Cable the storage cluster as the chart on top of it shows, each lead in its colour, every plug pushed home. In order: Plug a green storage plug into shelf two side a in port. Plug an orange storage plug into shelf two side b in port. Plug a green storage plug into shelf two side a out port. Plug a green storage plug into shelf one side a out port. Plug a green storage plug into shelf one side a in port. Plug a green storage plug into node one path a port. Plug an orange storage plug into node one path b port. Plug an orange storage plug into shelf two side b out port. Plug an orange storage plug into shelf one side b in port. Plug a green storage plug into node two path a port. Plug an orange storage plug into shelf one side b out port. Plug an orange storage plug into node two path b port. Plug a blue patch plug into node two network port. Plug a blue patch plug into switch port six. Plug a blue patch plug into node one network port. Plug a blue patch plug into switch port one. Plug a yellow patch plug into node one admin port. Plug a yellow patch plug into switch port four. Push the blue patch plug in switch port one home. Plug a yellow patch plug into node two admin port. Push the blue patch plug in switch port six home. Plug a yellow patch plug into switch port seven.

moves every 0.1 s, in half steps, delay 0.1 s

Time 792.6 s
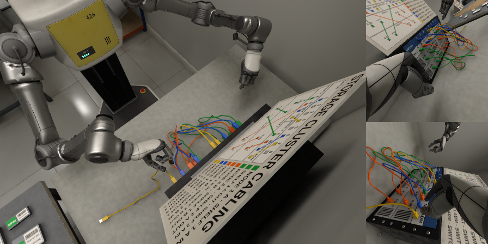C568 R483674280550571450575495566008t516533634i517568636m507546579r489543571e370688293 L564692374492597476511525596014t515471634i517429636m507453580r489457571e522681473

R521464558498500502500
R527458568496502502500
R527458568496502504500
R519468552
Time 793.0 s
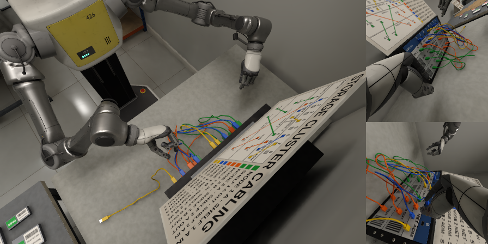C568 R489667292548571447576498565009t516533634i517568636m507547580r489543571e382683293 L564692374492597476511525596014t515471634i517429636m507453580r489457571e522681473

R510478534e534492510
R508484524500500500500
R514488516
R524500500500500502500
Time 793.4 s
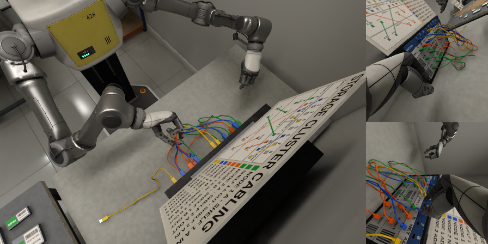C568 R492662299547571447576499565009t516533634i517568636m507547580r489543571e387682295 L564692374492597476511525596014t515471634i517429636m507453580r489457571e522681473

R532510482
R534520468
R533524460
R527522464
